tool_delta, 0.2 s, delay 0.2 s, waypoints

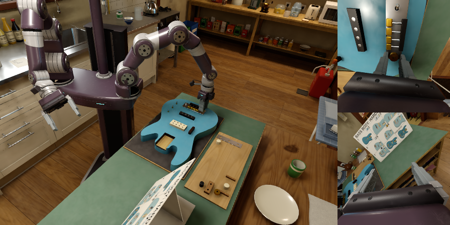R -376 595 678, 61 49 -62, -79 37 -49, 94. L 245 745 1017, 0 100 -1, 62 0 78, 31. Base. Camera 1684, 4 61 79, 100 -6 0

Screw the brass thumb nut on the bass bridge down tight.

R500500500500500500500 L501500503500500513489 B499501500
